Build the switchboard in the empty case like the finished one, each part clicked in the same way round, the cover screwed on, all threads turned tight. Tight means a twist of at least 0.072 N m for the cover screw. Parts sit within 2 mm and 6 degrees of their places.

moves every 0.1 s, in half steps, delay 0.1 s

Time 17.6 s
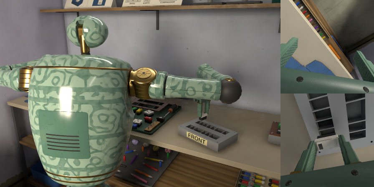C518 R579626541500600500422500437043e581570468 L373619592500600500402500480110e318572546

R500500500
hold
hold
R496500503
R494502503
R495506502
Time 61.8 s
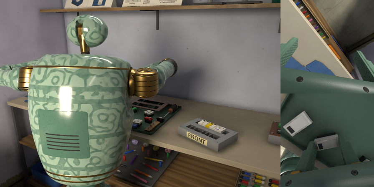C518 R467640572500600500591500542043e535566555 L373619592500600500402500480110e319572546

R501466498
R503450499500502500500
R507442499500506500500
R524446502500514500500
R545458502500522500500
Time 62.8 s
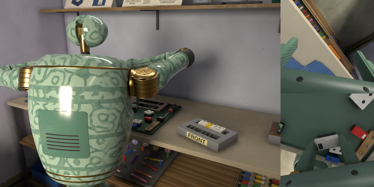C518 R495623572499600501600501496043e558551539 L373619592500600500402500480110e318572546

R624498482498570499500
R626496476499574497500
R622496470499574497500
R623496464498576499500
R622498458498578499500
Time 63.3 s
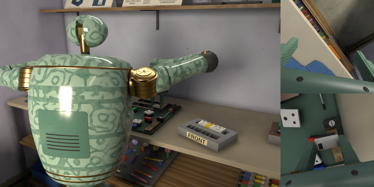C518 R528622566499600500574501433043e576553512 L373619592500600500402500480110e318572546

R618498454499578497500
R615496450499578497500
R615496443498578499500
R611498436498578499500
R610498431498576499500
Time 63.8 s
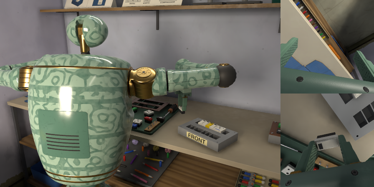C518 R560621552499600501510501400043e583562482 L373619592500600500402500480110e318572546

R607498427498574499500
R603498422498572499500e483550412
R599498418497570496500e478552424
R593502415497566498500
R586506413498558499500
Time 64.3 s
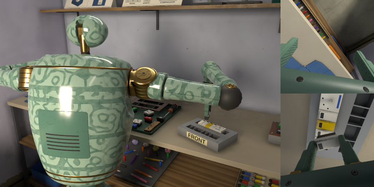C518 R587621530499600501446500416043e578575459 L373619592500600500402500480110e318572546

R572512421498548499500
R557518435498538499500e479522461
R538522457499524497500
R520522477499512497500
R508514491
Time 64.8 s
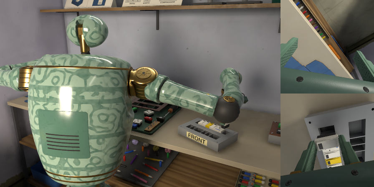C518 R600626516500600501423500436043e573581449 L373619592500600500402500480110e318572546

R501504498
hold
hold
R500504500
R501512498497500501500
R501518498
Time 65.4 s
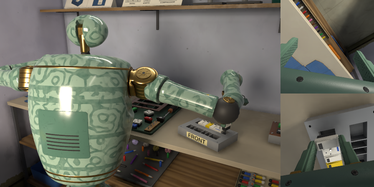C518 R600627516500600500423500436043e573581449 L373619592500600500402500480110e319572546

R498522499
R498524499e497512501
R500526500e495516497
R500528500
R500530500
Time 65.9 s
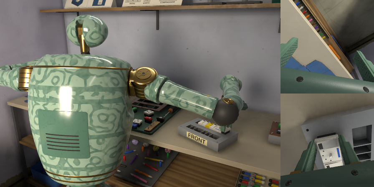C518 R600633516500600499423500436043e572583449 L373619592500600500402500480110e319572546

R500526500
R501528498
R501518498
R501502498
R500500500
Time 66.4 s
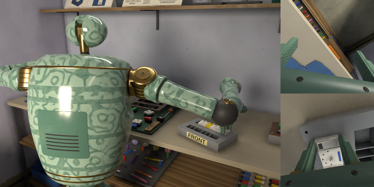C518 R600635516500600499423500436043e572583449 L373619592500600500402500480110e319572546

hold
R500500500
hold
R500500500502500501510
R500500500500500500507
R500496500499500502500
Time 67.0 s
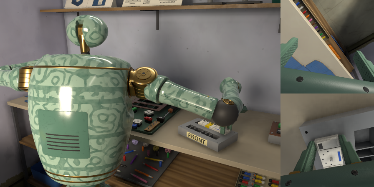C518 R600635516500600500423500436052e572583449 L373619592500600500402500480110e318572546

R501484498
R497472501500502500500e500500500
R483468514500506500500
R467470530500512500500
R446476552500524500500
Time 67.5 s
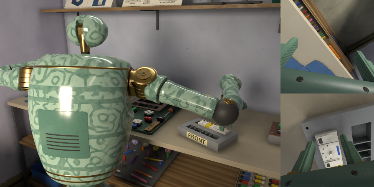C518 R598630518500600500421499439050e574580451 L373618592500600500402500480110e319572546

R427482569500534500500
R413486577500542500500e528466561
R406490578500548500500
R403492579502552501500
R401494575501552503500
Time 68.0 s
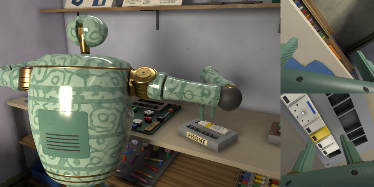C518 R576626537501600499404500471050e581569467 L373619592500600500402500480110e319572546

R399492574502554501500
R398492571502554501500
R397494569502552501500
R397494566502550501500e486452616
R402498560502546501500e475452610
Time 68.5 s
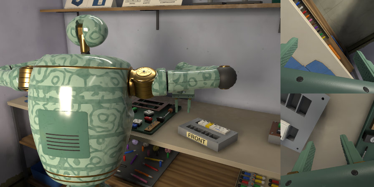C518 R548625556501600500402501520050e581557496 L373619592500600500402500480110e319572546

R411504553502540501500
R425518543501530503500
R443528532502522501500
R468530521502516501500
R484526507502508501500
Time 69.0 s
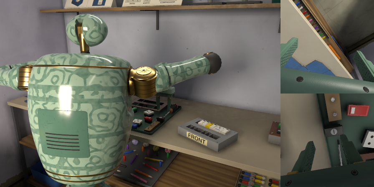C518 R528629568501600499413501549050e574553517 L373619592500600500402500480110e319571545

R495514502
hold
R502500501
hold
hold
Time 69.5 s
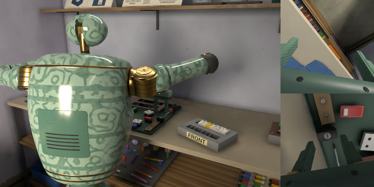C518 R527632569500600500414500550050e574554518 L373619592500600500402500480110e319571545

hold
R498506499
R498514499
R499528497
R499536497500498500500
R500530500
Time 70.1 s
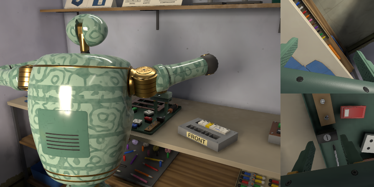C518 R527637569500600500414500550050e573556519 L373619592500600500402500480110e319571545

R500518500
R499508497
hold
hold
R500500500500500500484
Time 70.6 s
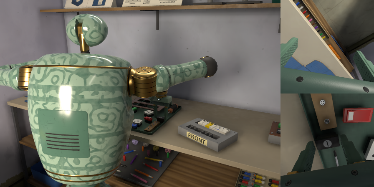C518 R527640569500600500413500550050e573558520 L373619592500600500402500480110e319571545

hold
hold
hold
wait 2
R500484500
R500466500
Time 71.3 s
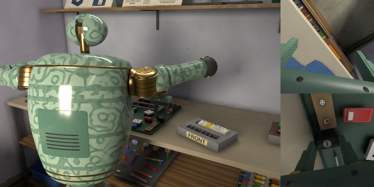C518 R527640569500600500413500550043e573557519 L373619592500600500402500480110e319571545

R499448497500498500500
R504438493500492500500
R516442484500482500500
R527452472500468500500
R542466457498454499500
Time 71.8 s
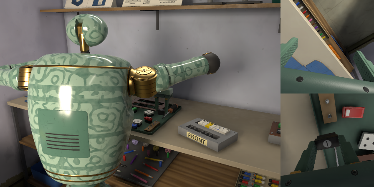C518 R529626566500600501409500541043e576553511 L373619592500600500402500480110e319571545

R556478442498444499500
R571486427500428500500
R581490417500416500500
R582492415498416499500
R579494420498422499500e496552383
